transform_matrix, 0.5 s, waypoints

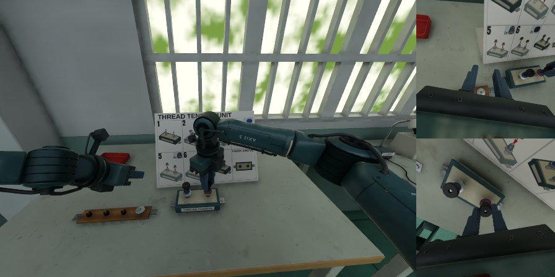R 483 -6 93, 0 -1 -100, 77 -63 0, 24. L 470 220 148, 71 -20 -68, -28 -96 0, 32. Base. Camera 121 -1 448, 89 -1 -46, -1 -100 0
right matrix: 0.634 0.773 -0.002 0.483 0.773 -0.634 -0.006 -0.006 -0.006 0.002 -1.000 0.093; gripper: 0.024
left matrix: 0.650 -0.278 0.708 0.470 -0.188 -0.961 -0.204 0.220 0.736 -0.001 -0.676 0.148; gripper: 0.032
base: 0.000 0.000 0.000

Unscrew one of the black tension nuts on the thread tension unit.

right matrix: 0.820 0.572 -0.004 0.484 0.572 -0.820 -0.006 -0.006 -0.007 0.003 -1.000 0.093; gripper: 0.039
left matrix: 0.650 -0.278 0.708 0.470 -0.188 -0.961 -0.204 0.220 0.736 -0.001 -0.677 0.147
